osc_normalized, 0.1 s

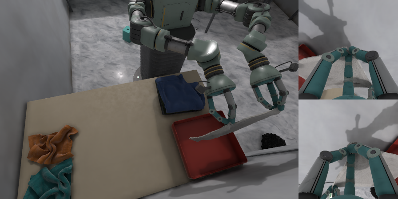R 819 -95 458, 97 0 -24, -24 17 -96, 2, tips 0 -4 146, 12 0 144, -4 10 144. L 818 96 450, 97 0 -24, 24 0 97, 0, tips 0 9 148, 3 -5 147, -7 -3 148. Base. Camera 886 -409 897, -41 16 -90, 27 96 5

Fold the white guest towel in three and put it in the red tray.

[-0.003, 0.002, -0.051, 0.000, 0.000, 0.000, 0.66, 0.000, 0.000, 0.000, 0.000, 0.000, 0.000, 0.000, 0.000, 0.000, -0.003, 0.002, -0.054, 0.000, 0.000, 0.000, 0.41, 0.000, 0.000, 0.000, 0.000, 0.000, 0.000, 0.000, 0.000, 0.000, 0.000, 0.000, 0.000]
